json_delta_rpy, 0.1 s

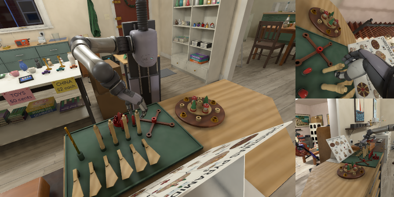R 567 -169 134, 0 0 -100, 46 89 0, 37, tips 13 15 105, 18 64 105, 3 64 105, -11 65 102. Base. Camera 1015 -211 485, -82 17 -54, 25 97 -7

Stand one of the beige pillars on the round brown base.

{"arm": {"position": {"x": -0.5, "y": 0.4, "z": -8.1}, "grip": 0.35, "thumb": {"thumb_x": 0.0, "thumb_y": 1.5, "thumb_z": 0.0}, "index": {"index_x": 0.0, "index_y": -1.2, "index_z": 0.0}, "ring": {"ring_x": 0.0, "ring_y": -1.2, "ring_z": 0.0}}}
